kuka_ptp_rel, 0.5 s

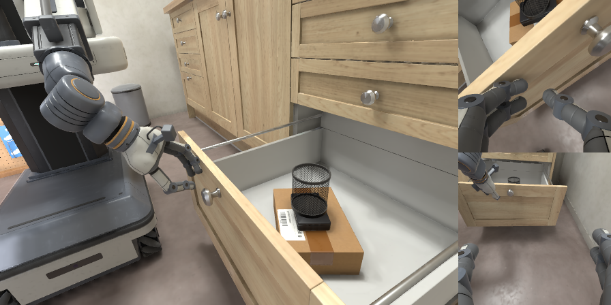R joints 13 76 160 62 -88 -23, 629 -86 389, 12 88 -46, 99 -7 13, 126, tips 0 -75 146, 12 74 147, -12 74 147. L joints 2 62 67 -43 -67 155, 477 340 217, -1 62 -78, 74 -52 -43, 17, tips 0 18 145, 12 -16 146, -12 -16 146. Torso joints 316. Camera 898 258 475, -82 34 -45, 43 90 -10

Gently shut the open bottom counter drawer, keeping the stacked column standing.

L: PTP_REL {A1 8.33, A2 0.46, A3 3.5, A4 -0.65, A5 5.41, A6 -4.28}
L: GRIP(18.6)
L: SET_index({index_x 0.0, index_y -1.6, index_z 0.6})
